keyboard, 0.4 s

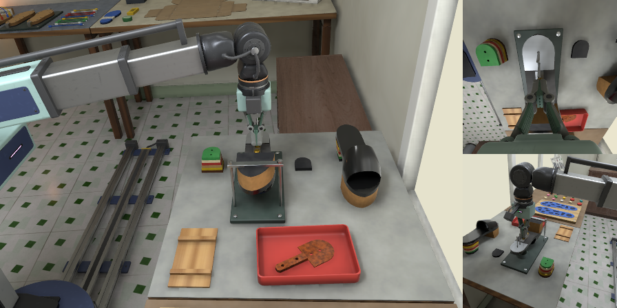R 16 509 788, 0 100 0, 100 0 -8, 0. Camera 1386, -5 57 82, 100 8 0

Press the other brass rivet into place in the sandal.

> a1 f4 s24
